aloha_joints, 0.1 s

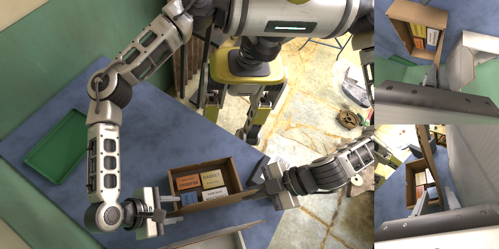R joints 62 48 -65 59 118 -87 -97, 500 -267 164, -13 70 -70, 98 19 0, 40. L joints 56 22 -67 94 73 -56 160, 462 -72 173, 13 -69 -71, 98 19 0, 4. Torso joints 465. Base. Camera 553 -257 802, -44 3 -90, 0 100 3
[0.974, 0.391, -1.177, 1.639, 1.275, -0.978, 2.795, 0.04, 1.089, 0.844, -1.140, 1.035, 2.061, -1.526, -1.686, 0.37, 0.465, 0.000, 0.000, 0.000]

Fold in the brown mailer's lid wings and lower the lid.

[0.974, 0.391, -1.177, 1.640, 1.272, -0.977, 2.798, 0.00, 1.095, 0.821, -1.128, 0.859, 2.046, -1.606, -1.817, 0.37, 0.465, 0.000, 0.000, 0.000]
